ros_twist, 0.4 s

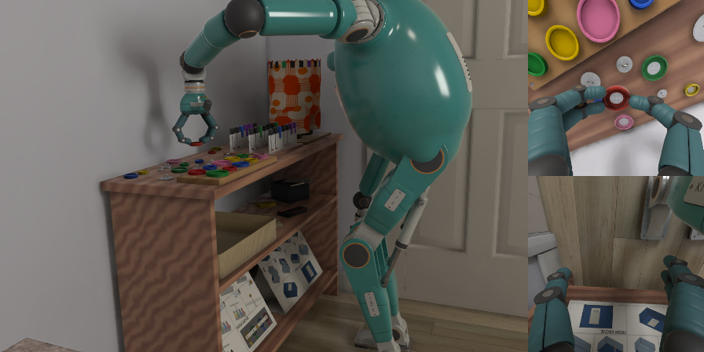R 107 -232 265, 0 1 -100, -3 100 1, 126, tips 0 -75 146, 12 74 147, -12 74 147. L 504 320 789, 2 0 -100, 60 80 1, 29, tips 0 25 130, 12 -20 131, -12 -22 131. Base. Camera -175 1651 995, 33 -92 -20, -94 -33 -3

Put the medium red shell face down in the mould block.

right_twist: {linear: {x: 0.000, y: 0.000, z: 0.000}, angular: {x: 0.00, y: 0.00, z: 0.00}}
right_gripper: {position: 0.126}
right_thumb: {thumb_x: 0.000, thumb_y: 0.000, thumb_z: 0.000}
right_index: {index_x: 0.000, index_y: 0.000, index_z: 0.000}
right_middle: {middle_x: 0.000, middle_y: 0.000, middle_z: 0.000}
left_twist: {linear: {x: -0.087, y: 0.219, z: -0.016}, angular: {x: 0.01, y: 0.01, z: -0.08}}
left_gripper: {position: 0.015}
left_thumb: {thumb_x: 0.000, thumb_y: 0.000, thumb_z: 0.000}
left_index: {index_x: 0.000, index_y: 0.000, index_z: 0.000}
left_middle: {middle_x: 0.000, middle_y: 0.000, middle_z: 0.000}
cmd_vel: {linear: {x: 0.000, y: 0.000}, angular: {z: 0.000}}
